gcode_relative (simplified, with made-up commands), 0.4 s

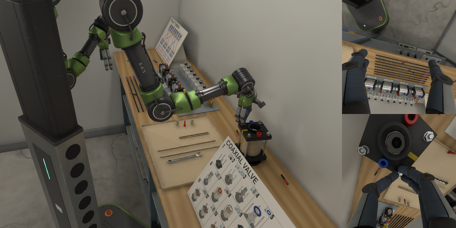R 517 -484 1046, -2 0 -100, -100 5 2, 1, tips 0 -9 145, 12 7 146, -12 11 149. L 414 320 1136, 0 0 -100, 42 91 0, 126, tips 0 75 145, 12 -74 147, -12 -74 147. Base. Camera -518 -900 1780, 65 52 -55, 63 -78 1

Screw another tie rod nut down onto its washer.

T1 G91 G1 X0.1 Y4.8 Z2.5 A0.1 B0.2 C50.2 S0.5
T1 M100 (index) 0.0 -1.6 -1.9
T1 M100 (middle) 0.0 -2.1 -2.9
